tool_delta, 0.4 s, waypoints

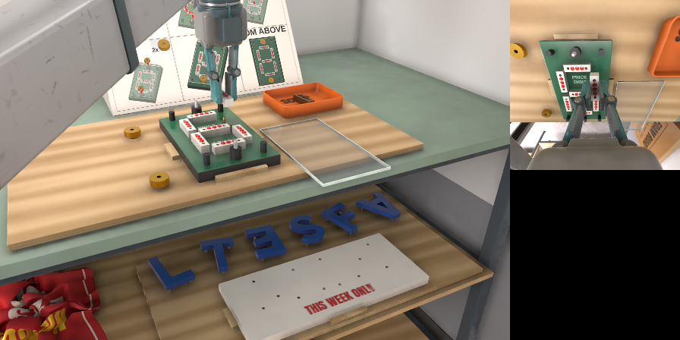R -55 261 742, 0 100 1, 90 0 44, 13. Base. Camera 347, -1 48 88, 100 1 0

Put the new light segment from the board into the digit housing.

R491502520500499503494 B500500500
